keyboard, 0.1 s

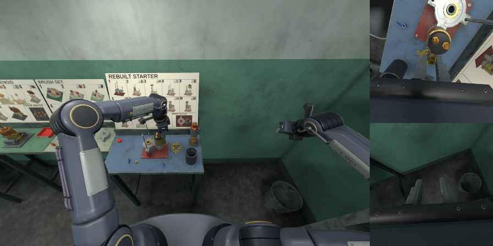R 474 492 429, 15 82 56, 97 0 -26, 33. L -124 588 495, 0 100 0, -36 0 93, 17. Base. Head 0 45. Camera 749, 0 71 71, 100 0 0

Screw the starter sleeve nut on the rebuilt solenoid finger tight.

L> x17
